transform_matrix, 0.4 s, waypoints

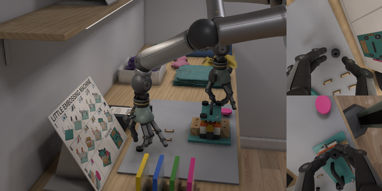R 360 -66 133, -1 -1 -100, -91 41 1, 22, tips 0 -19 144, 23 11 144, 0 21 147, -23 83 143. L 636 198 51, 1 1 -100, 85 -53 0, 40, tips 0 29 145, 23 -28 147, 0 -28 147, -23 -103 129. Base. Camera 337 1568 765, 19 -92 -35, -98 -21 -1
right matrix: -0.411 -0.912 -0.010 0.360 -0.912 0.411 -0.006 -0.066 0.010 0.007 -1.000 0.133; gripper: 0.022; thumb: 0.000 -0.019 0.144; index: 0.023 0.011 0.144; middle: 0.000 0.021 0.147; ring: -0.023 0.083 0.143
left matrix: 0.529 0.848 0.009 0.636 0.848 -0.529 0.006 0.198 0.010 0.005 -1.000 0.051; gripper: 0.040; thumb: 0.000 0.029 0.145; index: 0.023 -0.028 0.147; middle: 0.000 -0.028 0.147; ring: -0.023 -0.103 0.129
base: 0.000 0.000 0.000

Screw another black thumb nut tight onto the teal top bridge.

right matrix: -0.666 -0.745 -0.006 0.359 -0.745 0.667 -0.004 -0.067 0.007 0.002 -1.000 0.133; gripper: 0.025; thumb: 0.000 -0.020 0.144; index: 0.023 0.011 0.143; middle: 0.000 0.022 0.147; ring: -0.023 0.087 0.140
left matrix: 0.530 0.848 0.009 0.636 0.848 -0.530 0.006 0.197 0.010 0.004 -1.000 0.051; gripper: 0.039; middle: 0.000 -0.028 0.146; ring: -0.023 -0.102 0.129
